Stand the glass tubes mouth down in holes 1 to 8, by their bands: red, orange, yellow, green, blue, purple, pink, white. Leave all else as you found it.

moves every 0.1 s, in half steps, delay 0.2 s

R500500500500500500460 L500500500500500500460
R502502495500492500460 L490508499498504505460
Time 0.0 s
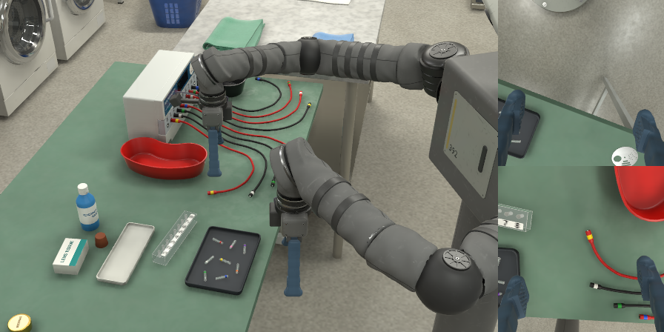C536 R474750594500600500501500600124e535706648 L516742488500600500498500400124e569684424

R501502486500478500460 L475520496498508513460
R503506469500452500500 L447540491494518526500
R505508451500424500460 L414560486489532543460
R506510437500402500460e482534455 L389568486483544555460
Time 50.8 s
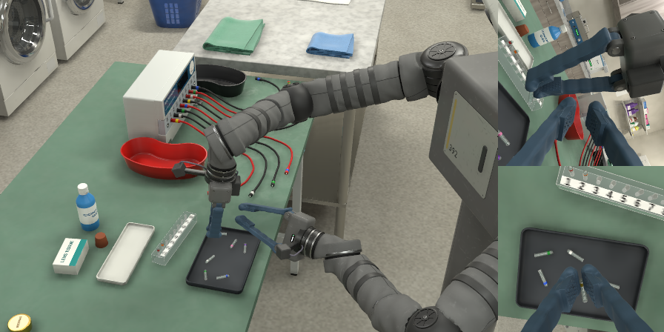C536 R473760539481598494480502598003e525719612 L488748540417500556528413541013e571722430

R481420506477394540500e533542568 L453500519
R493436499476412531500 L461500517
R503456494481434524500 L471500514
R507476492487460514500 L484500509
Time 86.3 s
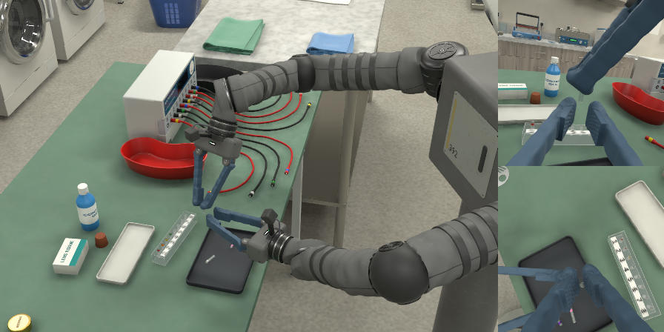C536 R465746543473587458417501555005e530713635 L475751540417500556556500583013e558700442

R434566546501484502500 L539482508500500500540
R441576542500482500500 L521486513500500500540
R449582535500482500500 L509492511500500500540
R463580528501484502500 L504496507500500500540
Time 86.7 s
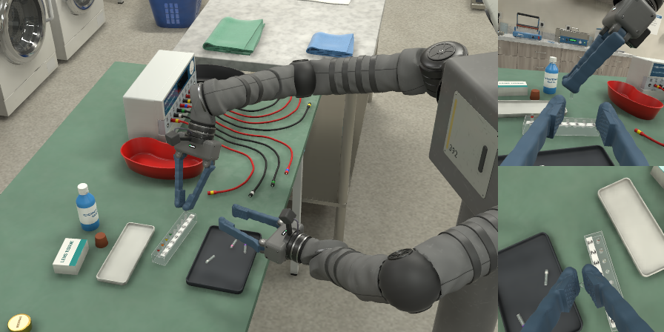C536 R454755551476587456412500548005e531717633 L484749539417500556556500583053e560698439

R477568517501488502500 L501500502500500500540
R489546509 L500500500500500500540
R496526505501496502500 L500500500500500500533
hold
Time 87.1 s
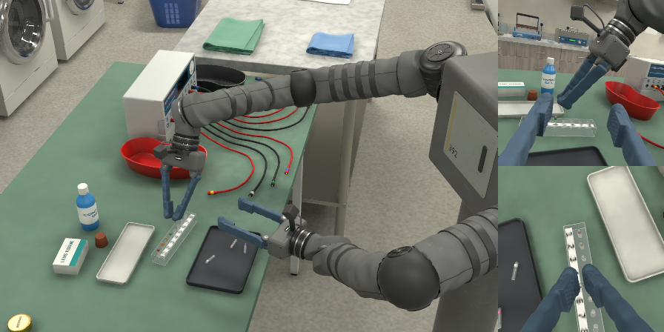C536 R448767555481587454408501540005e531721630 L484748540417500556556500583090e560698439

hold
hold
hold
hold
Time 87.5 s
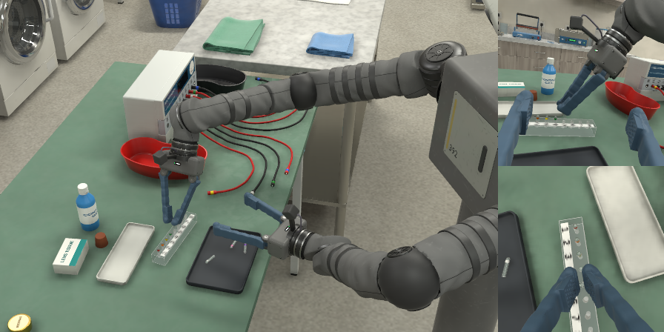C536 R448769555481587454408500539005e531722630 L484748540417500556556500583109e560698439

hold
R500502500
R500504500
R500506500
R500508500
R500510500
R500512500
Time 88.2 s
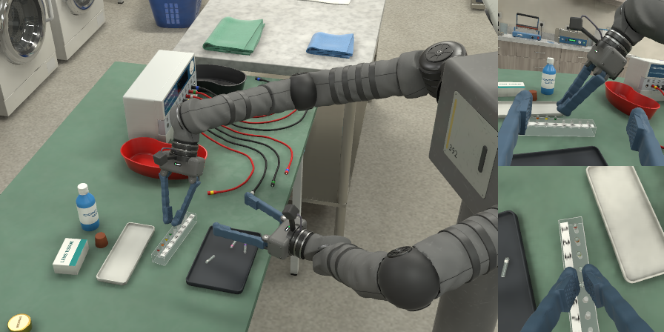C536 R448770555481587454408500539005e531722630 L484748540417500556556500583109e560698439

R500512500
R500512500
R500512500
R500512500
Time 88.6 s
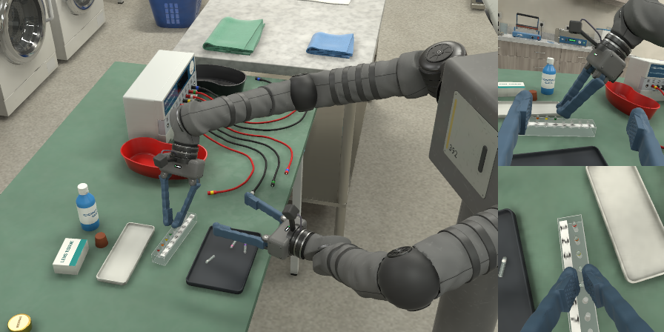C536 R448772555481587454408500539005e531723629 L484748540417500556556500583109e560698439

R500512500
R500510500
hold
hold
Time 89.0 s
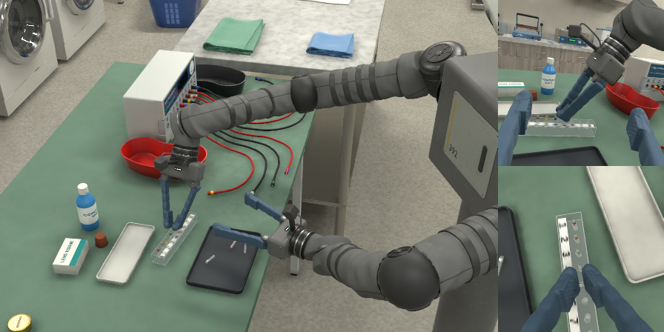C536 R448774555481587454408500539005e531724629 L484748540417500556556500583109e560698439

R500502500
hold
hold
R500500500500500500505
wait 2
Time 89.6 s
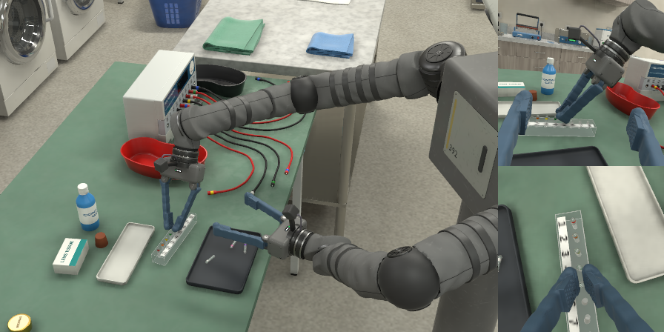C536 R448774555481587454408500539005e532724629 L484748540417500556556500583109e560698439

hold
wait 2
R500494500 L510500492510500494460
R502486499 L522500486522500486460
R508472498500496500500 L540500473543500471460
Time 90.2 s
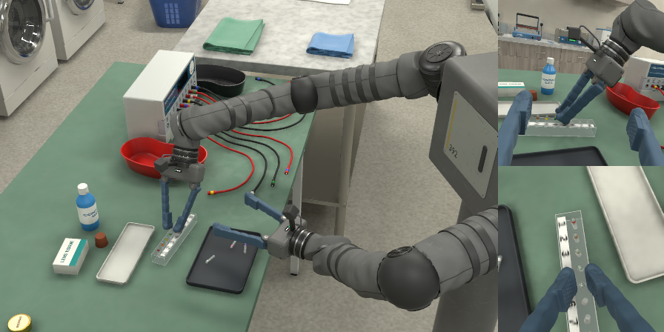C536 R448774555481587454408500539011e532724629 L484748540417500556556500583109e560698439

R515462498503488498500 L554500461560500460500e549540432
R528458496513466495500 L566500454573500450500e561550420
R539462496524438494500 L572500448580500446460e572552419
R548470496535412497500 L575500449582500445460e579554419
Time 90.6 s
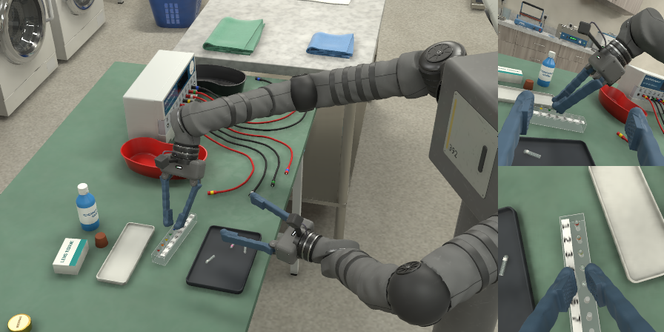C536 R450769555484588455406500533011e530721629 L492748534417501556552464578070e566704429

R554476498543394499500 L571498451579500449460e582552425
R556482498547384506500 L560498460565502457473
R556486498547378510500 L544500468549502468500
R555490499545378519500 L526500481529502482500
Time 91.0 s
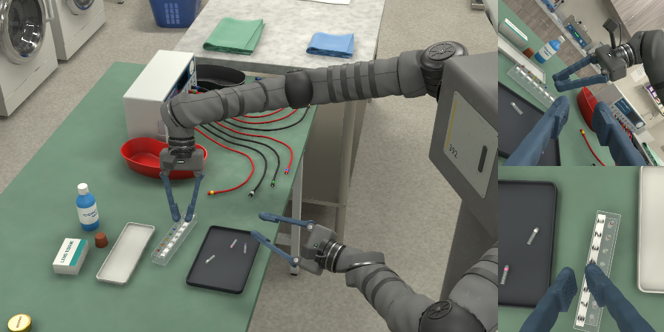C536 R457765554502595468401498489011e525714618 L503748527417501556537426556013e579712417

R554496498538378522500 L511500491516500491500
R553498496526378522500 L503500498
R554502495515378515500
R554504495507378508500
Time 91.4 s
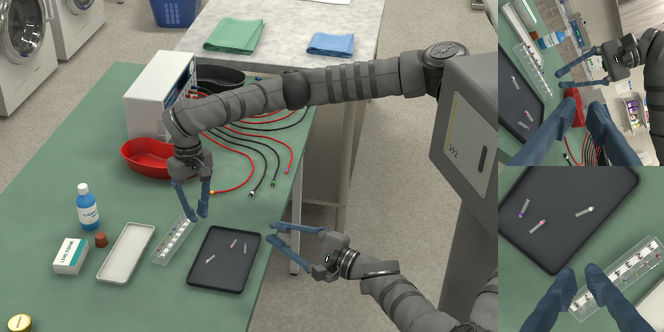C536 R466764554504600494430498428011e524713615 L507748524417500556528414541013e583715414

R555508492504378503500 L500500500
R555510492500378500500
R556514489502378499500
R554514490500378500500e517546506
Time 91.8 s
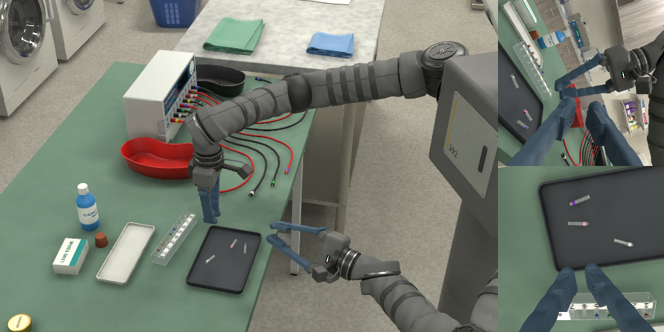C536 R476765553500600500501500400011e526718618 L507748524417500556528413541013e583715414

R552518491502378499500e520550503
R551522492501378497500e521552500
R549524493501380497500e519542505
R546530493499380498500e518536508
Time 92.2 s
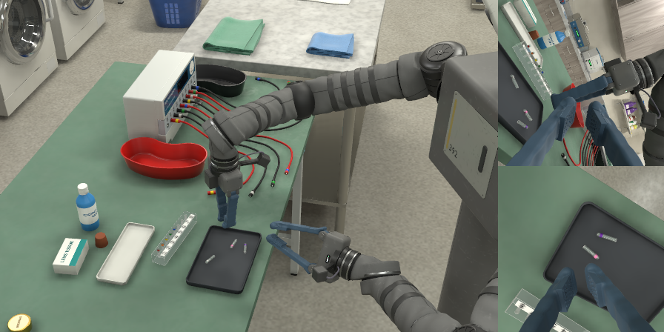C536 R484767552499600500557500418011e529725619 L507748524417500556528413541013e583715414

R540534494500386500500e521540504
R529532495500404500500e520540498
R519526496500428500500e517536493
R509516500500456500500
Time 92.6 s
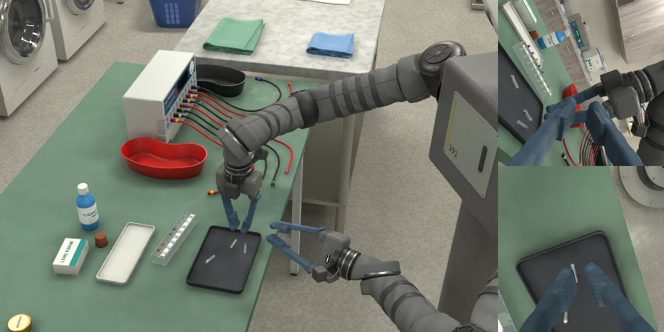C536 R491772551500600500597500476011e532732619 L507748524417500556528413541013e583715414

hold
hold
R500502500
hold
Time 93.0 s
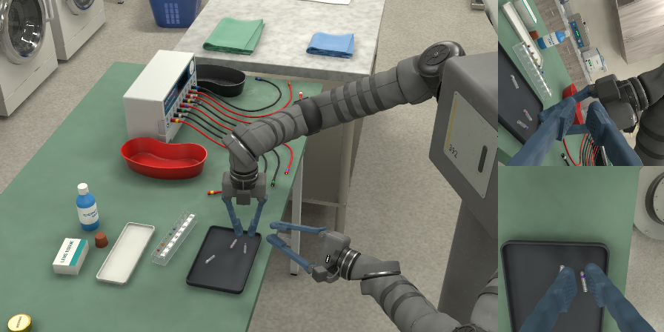C536 R492774550500600500600500495011e534735619 L507748524417500556528413541013e583715414

hold
R501506497
R500514496
R501526493
R501536493
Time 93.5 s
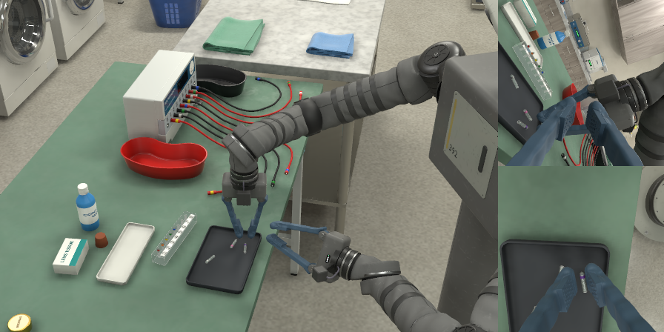C536 R493775550500600500600500495011e534736618 L507748524417500556528413541013e583715414

R502536495
R500528496500500500496
R501518497
R500512500
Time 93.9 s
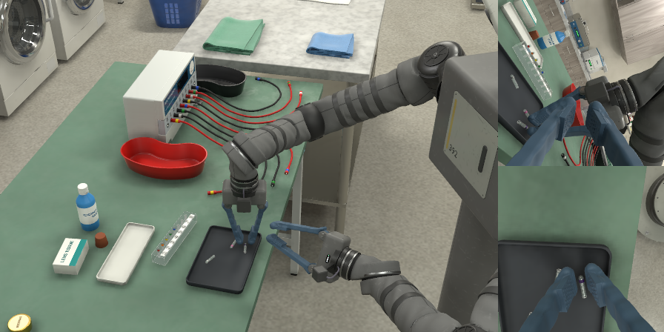C536 R493780549500600500600500495011e536739617 L507748524417500556528413541013e583715414

hold
hold
hold
hold
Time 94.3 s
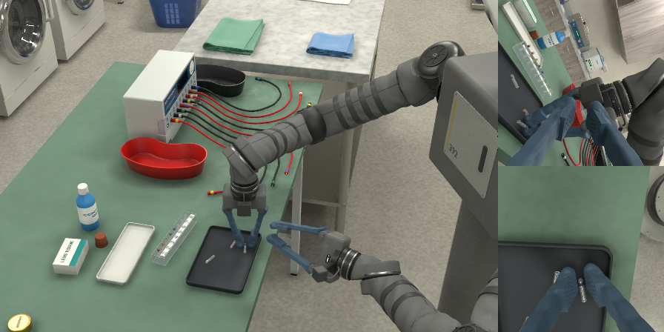C536 R493781549500600500600500495004e536740616 L507748524417500556528413541013e583715414

hold
R500498500 L497500502
R500490500500502500500 L491500505
R498478501500508500500 L484500511
R496464500500518500500 L477500515
R490458499500546500500 L472500520
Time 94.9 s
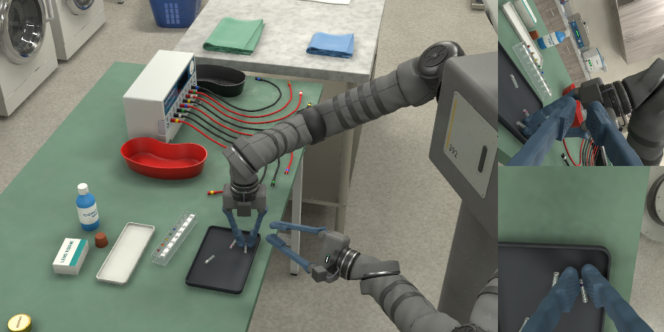C536 R493781549500600500600500495004e535739617 L506748525417500556528413541013e583715415

R486456496500576500500e473448506 L470500521
R485456497500600500500e472442507 L470500521
R482456496499614498500e472438507 L470498521
R480456497499622498500e473436506 L470500521
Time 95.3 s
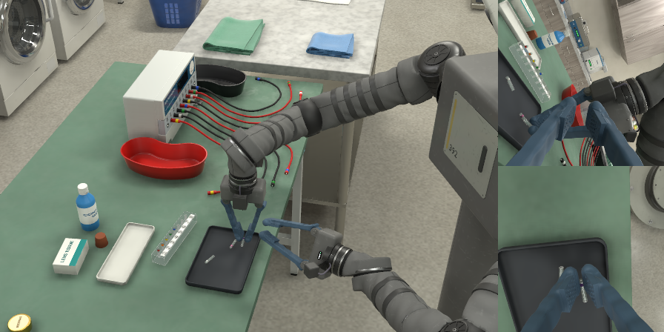C536 R491774549500600500595500467004e531731618 L502748528417500556528413541013e579716418

R477456497499626498500 L470500521
R476458495500626500500 L470500521
R475458496500626500500 L469500522e475492525
R474460494500626500500 L469500522
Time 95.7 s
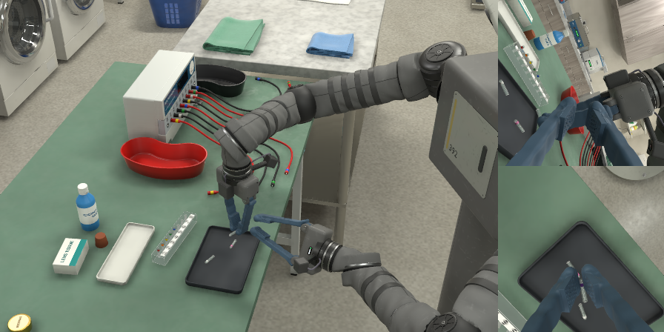C536 R488767548500600500553500415004e527721619 L497748531417500556528413541013e576716422

R472460495500626500500 L468500520
R471462493500626500500 L470500519
R471462493499626498500 L470500519
R472462491494626494500e489450492 L470500521
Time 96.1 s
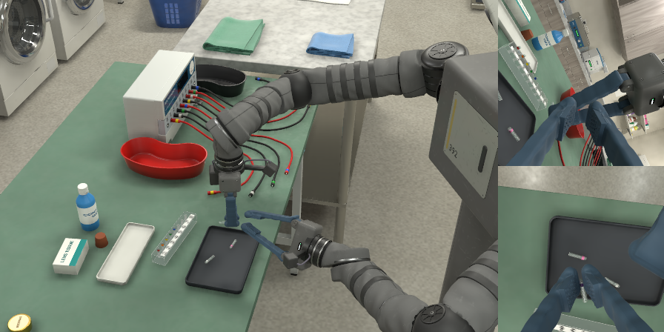C536 R484761547500600500485500401004e524710618 L492748535417500556528413541013e572715426

R471462489489626488500e493458499 L469500522
R472462486477626483500e500472516 L469500522
R472464486467626482500 L469498522
R469462485457626485500 L470500521
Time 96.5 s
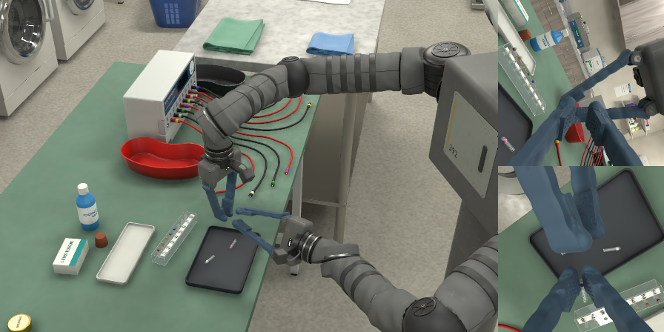C536 R479754545504600493419499441004e523702618 L486748538417500556528413541013e569716430

R467462482454626491500 L470500521
R466462480452624499500 L470500521
R469462478453618506500 L472500520
R482470480460598511500 L477500515
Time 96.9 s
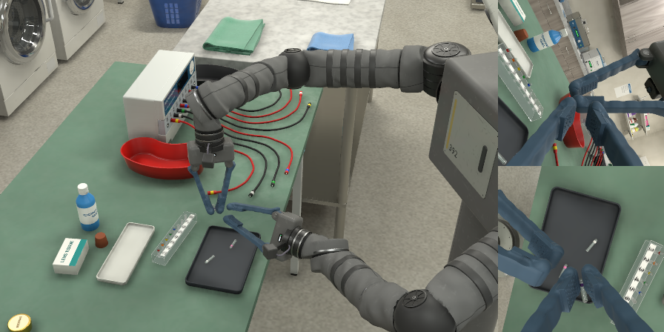C536 R474749543499596472400499500004e525702628 L482748541417500556528413541013e566716434

R493480483471574509500 L482500512
R499488487482544508500
hold
L498500501
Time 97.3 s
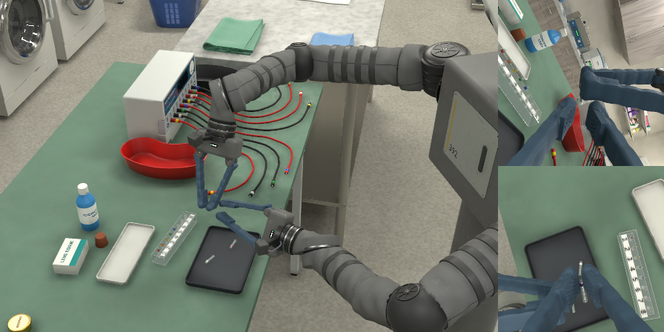C536 R471744540475588459414499551004e529704637 L478748544417500556528413541013e564716437

hold
hold
hold
L497500502
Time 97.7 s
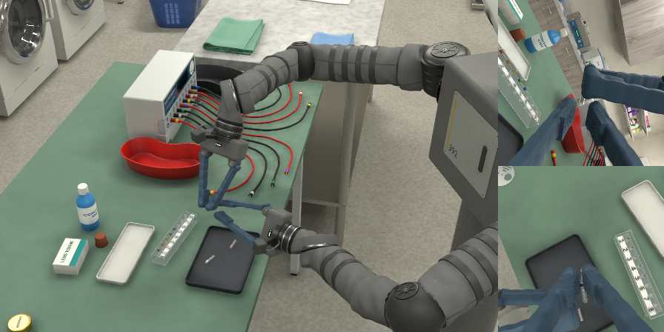C536 R471744539472586459417500556004e530704638 L478748544417500556528413541013e564716437

L493500504
L487500510
L482500512
L482500512
L485500511e490492515
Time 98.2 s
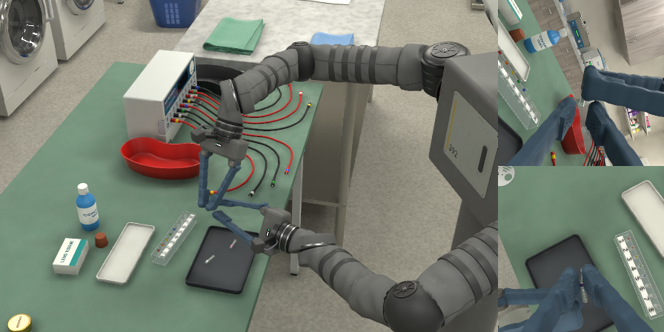C536 R471744539472586459417500556004e530704638 L476748546417500556528413541013e563716439

L491502505
hold
hold
L500500500500500500494
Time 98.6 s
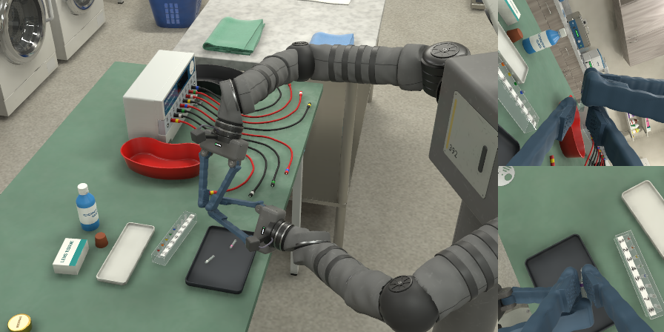C536 R471744539472586459417500556004e530704638 L474748547417500556528413541013e562716441

hold
hold
hold
hold
hold
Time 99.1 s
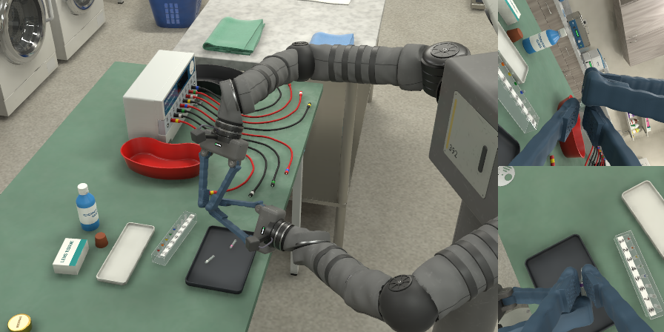C536 R471744539472586459417500556004e530704638 L474748547417500556528413541005e562715441

hold
hold
R500500500500500500506
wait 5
L499502498491500505500
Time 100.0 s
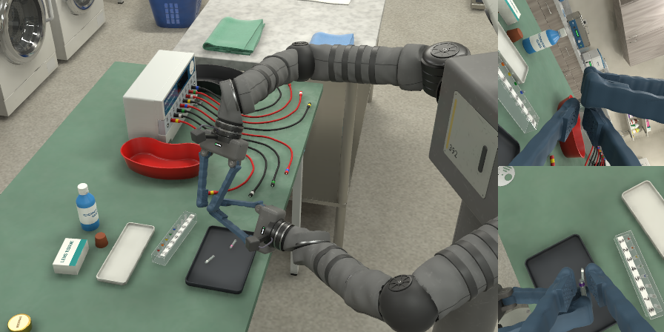C536 R471744539472586459417500556012e530704638 L474748547417500556528413541005e562715441

L498504497478500514500
L494508494455500530500
L492514490431500548500
L488514486409500562500e475438525
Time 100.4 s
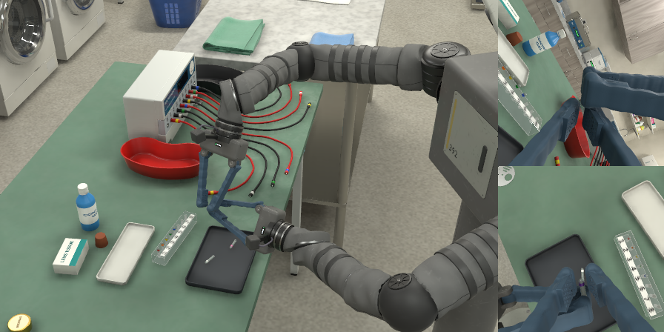C536 R471744539472586459417500556012e530704638 L474749546417500556537424553005e561714441

L487514480398500571500e472428532
L487508480404500565500e475430532
L488504482422500553500e483448523
R500500500500500500495 L490502487447500536500e491472512
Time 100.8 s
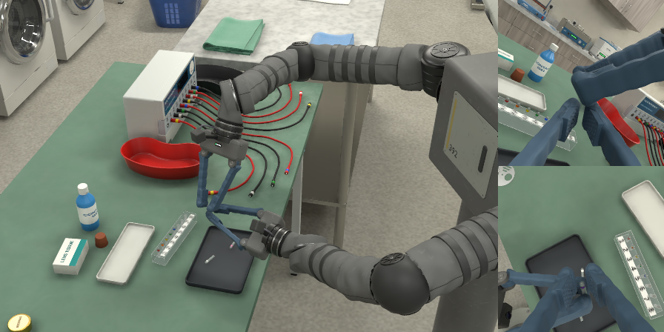C536 R471744539472587459417500556012e530704638 L472751543418500557555478581005e557703445

L494500494470500521500e497488504
hold
hold
L500500500
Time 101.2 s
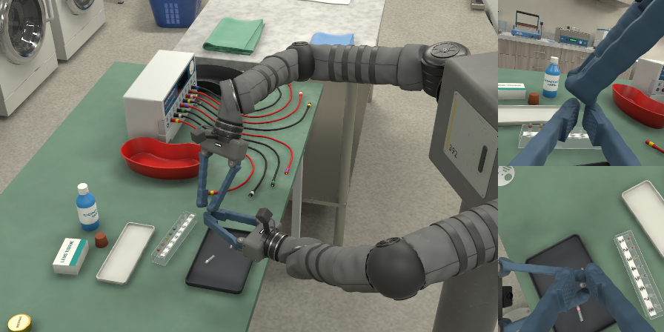C536 R471744539472587459417500556012e530704638 L471751542418500557557500582005e556700447

hold
L500500500500500500507
hold
hold
hold
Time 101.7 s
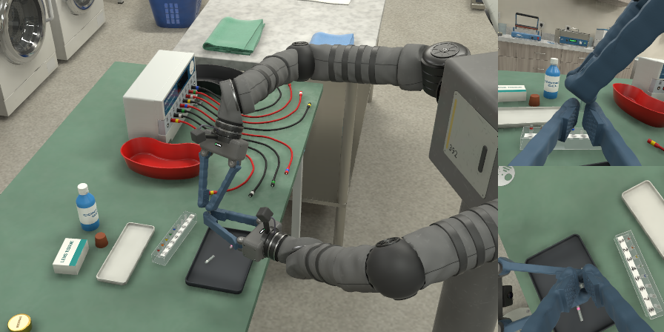C536 R471744539472587459417500556005e530704638 L471751542418500557557500582013e556700447

R494500506 L505500497
R484502513 L511500491
R469508526 L525500484
R450520542500498500500 L541498475
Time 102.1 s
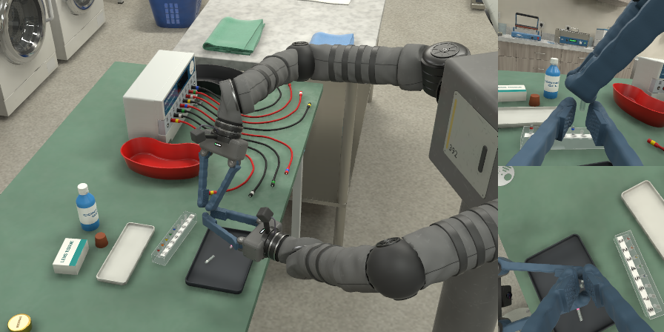C536 R470744540472587459417500556005e530704638 L472751541418500557557500582013e556700446

R439532555500494500500 L554494474500500500540
R434546562500488500500 L563488481500500500540
R437556563500484500500 L556484494500500500540e513488474
R440566561500482500500 L539484508500500500540
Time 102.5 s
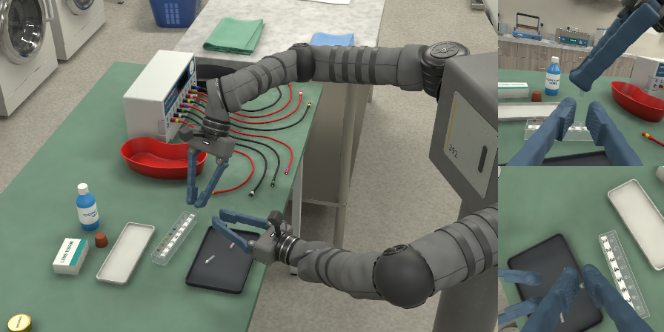C536 R462748547473587458415500553005e531707639 L479750538417500556556500583013e559699440

R447574557500482500500 L519488514500500500540
R457582549500482500500 L509494511500500500540
R469580538499484503500 L504498507500500500540
R481568524499488503500 L501498502500500500540
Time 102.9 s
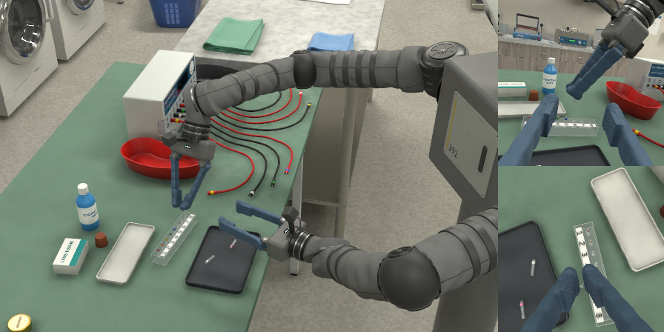C536 R452760557479587455410501544005e531712638 L484748539417500556556500583053e559698439

R489548513 L501500502500500500540
R494526506 L500500500500500500540
L500500500500500500540
L500500500500500500518
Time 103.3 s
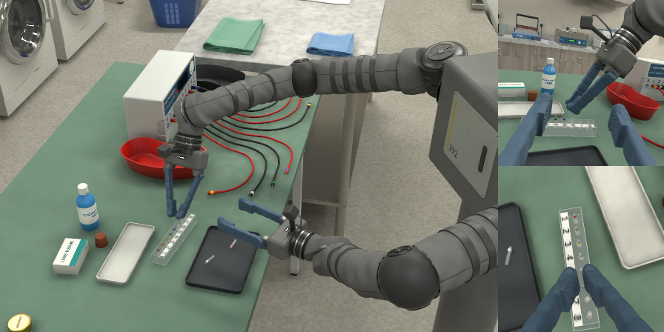C536 R450769560480586453408500539005e532717637 L484748540417500556556500583092e559698439

hold
hold
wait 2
R500502500
R502504499
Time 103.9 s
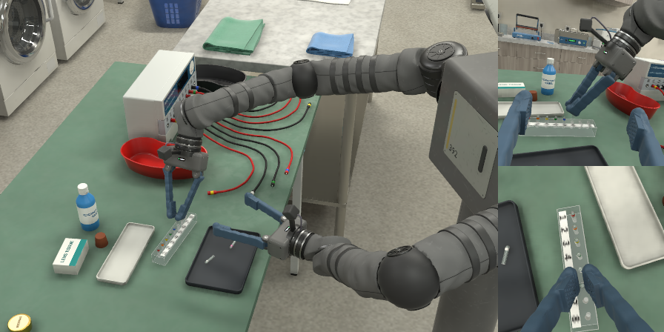C536 R450769560480586454408500539005e532717637 L484748540417500556556501583110e559698439

R502506499
R502508499
R500510500
R500510500
R500512500
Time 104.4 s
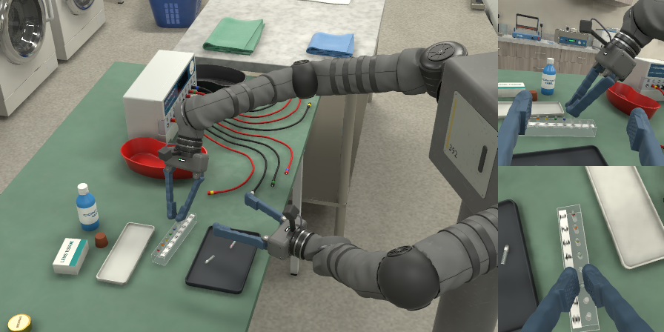C536 R450770560480586454408500539005e532717637 L484748540417500556556500583110e559698439

R500512500
R500512500
R500512500
R500512500
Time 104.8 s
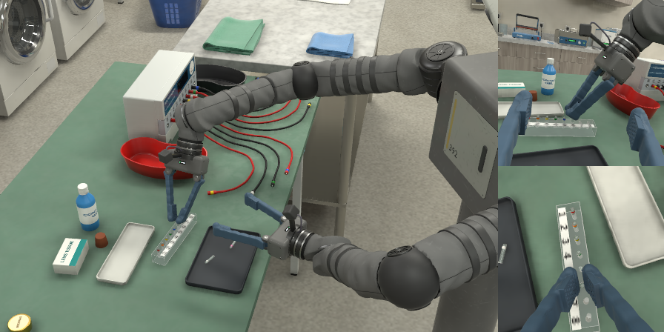C536 R450772560480586454408500539005e532718636 L484748540417500556556501583110e559698439

R500510500502498499500
R500508500
hold
R500502500500500500500
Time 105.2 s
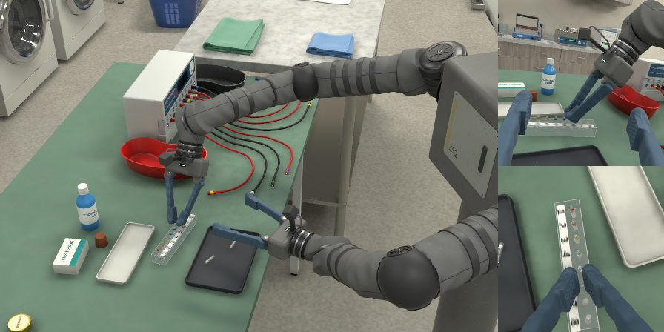C536 R450774560481587454408500539005e532719636 L484748540417500556556501583110e559698439

hold
hold
R500500500500500500505
hold
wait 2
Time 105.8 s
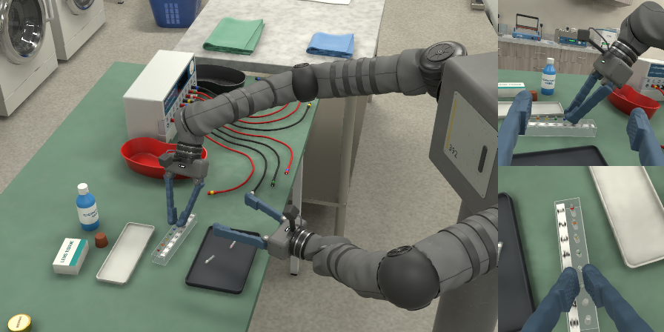C536 R450774560481587454408500539008e532719636 L484748540417500556556500583110e559698439

hold
hold
R502486499 L506500494510500494460
R507470496 L516500489523500485460
R526448485 L533500477543500471460
